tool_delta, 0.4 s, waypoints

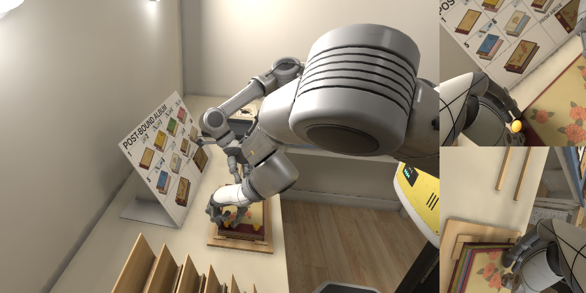R 99 546 666, 17 64 -75, 77 39 50, 8, tips 17 38 135, 26 63 135, 7 63 135, -11 44 71. L 40 548 516, 0 100 0, 94 0 -33, 23, tips 15 -31 134, 25 -69 135, 7 -71 135, -11 -43 71. Base. Camera 1411, 2 52 86, 100 -4 0

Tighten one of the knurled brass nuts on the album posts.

R502502502500500500506t500500500i503512503m500500501r500500501 L501499501500500405501t500500500i500499500m500500500r500500500 B500500500
